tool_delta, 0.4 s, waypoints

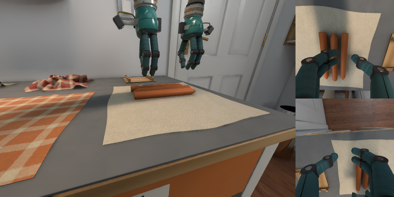R 150 16 425, -1 100 1, 26 1 -97, 30, tips 0 -24 145, 12 23 146, -12 23 147. L -4 28 332, 1 100 0, -26 0 97, 30, tips 0 24 146, 12 -23 146, -12 -23 146. Base. Head -12 20. Camera 275, 0 34 94, 100 0 0

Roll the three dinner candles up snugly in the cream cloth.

R497486538500500500500t500500500i500501500m500500500 L566564527499500499501t500500500i500500500m500500500 B500500500 E501500
